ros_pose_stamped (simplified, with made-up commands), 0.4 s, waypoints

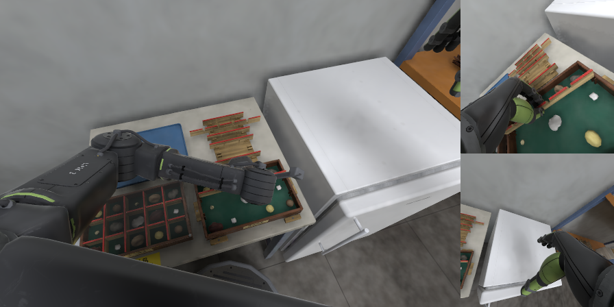R 471 -260 442, 0 0 -100, 100 0 0, 96, tips 15 -12 123, 21 106 124, 4 106 125, -13 107 122, -28 104 102. L 394 35 60, 0 2 -100, -90 -44 -1, 0, tips 15 -38 125, 24 -53 126, 7 -53 126, -10 -41 60, -22 -40 54. Base. Head 12 56. Camera 93 13 659, 54 11 -83, 20 -98 0
right_pose: {position: {x: 0.4712, y: -0.2604, z: 0.4425}, orientation: {x: -0.707, y: -0.707, z: 0.000, w: 0.001}}
right_gripper: {position: 0.0960}
right_thumb: {thumb_x: 0.0149, thumb_y: -0.0120, thumb_z: 0.1231}
right_index: {index_x: 0.0211, index_y: 0.1056, index_z: 0.1242}
right_middle: {middle_x: 0.0039, middle_y: 0.1063, middle_z: 0.1253}
right_ring: {ring_x: -0.0126, ring_y: 0.1067, ring_z: 0.1216}
right_little: {little_x: -0.0282, little_y: 0.1043, little_z: 0.1022}
left_pose: {position: {x: 0.3936, y: 0.0352, z: 0.0603}, orientation: {x: -0.848, y: 0.530, z: 0.006, w: 0.010}}
left_gripper: {position: 0.0004}
left_thumb: {thumb_x: 0.0153, thumb_y: -0.0376, thumb_z: 0.1247}
left_index: {index_x: 0.0237, index_y: -0.0532, index_z: 0.1256}
left_middle: {middle_x: 0.0066, middle_y: -0.0528, middle_z: 0.1258}
left_ring: {ring_x: -0.0099, ring_y: -0.0410, ring_z: 0.0596}
left_little: {little_x: -0.0217, little_y: -0.0402, little_z: 0.0537}
base: {forward: 0.0000, left: 0.0000, turn_left: 0.000}
head: {pan: 0.204, tilt: 0.980}

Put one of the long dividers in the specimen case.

right_pose: {position: {x: 0.4711, y: -0.2606, z: 0.4425}, orientation: {x: -0.707, y: -0.707, z: 0.001, w: 0.001}}
left_pose: {position: {x: 0.3936, y: 0.0345, z: 0.0510}, orientation: {x: -0.848, y: 0.530, z: 0.005, w: 0.009}}
left_gripper: {position: 0.0000}
left_thumb: {thumb_x: 0.0161, thumb_y: -0.0438, thumb_z: 0.1231}
left_index: {index_x: 0.0231, index_y: -0.0507, index_z: 0.1243}
left_middle: {middle_x: 0.0056, middle_y: -0.0490, middle_z: 0.1246}
left_ring: {ring_x: -0.0099, ring_y: -0.0420, ring_z: 0.0586}
left_little: {little_x: -0.0214, little_y: -0.0402, little_z: 0.0536}
base: {forward: 0.0001, left: 0.0002, turn_left: -0.001}
